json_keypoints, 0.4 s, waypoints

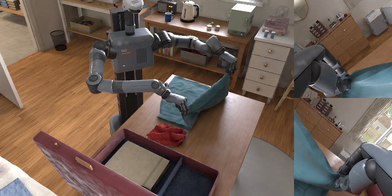R 595 164 114, 34 29 -89, 67 59 45, 2, tips 16 34 124, 24 51 125, 6 54 127, -13 48 121. L 432 548 201, 19 15 -97, -77 -59 -24, 0, tips 17 -34 124, 24 -51 125, 6 -50 126, -13 -48 121. Base. Camera 1546 -351 1054, -75 23 -62, 30 95 -2
{"right": {"points": [554.0, 129.2, 221.3, 587.1, 157.9, 109.0, 601.9, 170.9, 118.8], "thumb": [16.4, 34.0, 124.3], "index": [23.8, 51.1, 125.1], "middle": [5.6, 53.8, 126.9], "ring": [-12.6, 47.9, 121.5]}, "left": {"points": [409.4, 529.8, 317.7, 424.0, 541.9, 198.8, 439.3, 553.8, 203.5], "thumb": [17.0, -34.5, 124.2], "index": [23.8, -50.8, 125.0], "middle": [5.6, -50.3, 126.3], "ring": [-12.6, -48.0, 121.3]}, "base": [0.0, 0.0, 0.000]}

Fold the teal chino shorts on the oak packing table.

{"right": {"points": [552.1, 163.4, 221.1, 583.7, 195.4, 109.4, 596.3, 208.0, 118.4], "thumb": [21.4, 71.1, 107.2], "index": [21.7, 28.2, 113.8], "middle": [5.6, 38.8, 119.2], "ring": [-12.1, 47.6, 121.4]}, "left": {"points": [381.7, 554.1, 317.8, 395.8, 567.6, 199.0, 410.3, 580.4, 203.8], "thumb": [21.9, -71.1, 107.3], "index": [21.7, -28.2, 113.8], "middle": [5.6, -37.1, 119.1], "ring": [-12.2, -47.9, 121.3]}, "base": [-7.0, 0.2, -0.055]}
